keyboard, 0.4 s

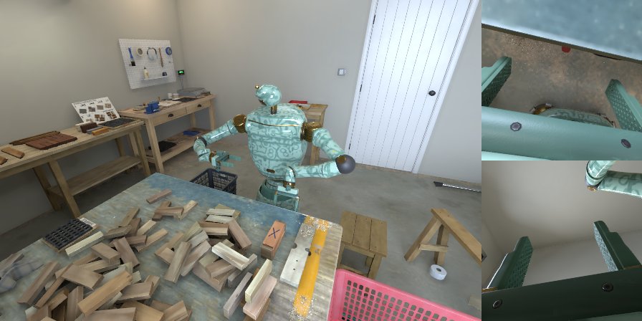R -50 525 1056, 87 0 -49, 49 0 87, 72. L 220 804 1004, -18 92 -35, -88 1 47, 110. Base. Camera 1511, -2 44 90, 100 4 0

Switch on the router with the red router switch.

L> a2 f25 w1 k4 j2
